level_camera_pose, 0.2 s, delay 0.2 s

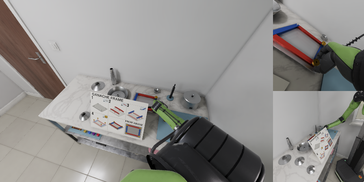R 155 800 506, 1 100 1, 24 -1 97, 21, tips 15 26 125, 24 66 126, 7 58 126, -10 40 66. Base. Head -38 48. Camera 837, 0 74 67, 100 0 0
R539700377501600501524499597021t500500500i500500500m500500500r500500500 B500500500 E500500

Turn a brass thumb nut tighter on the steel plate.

R539700376501600501524499597000t503529490i498484495m498488493r500500496
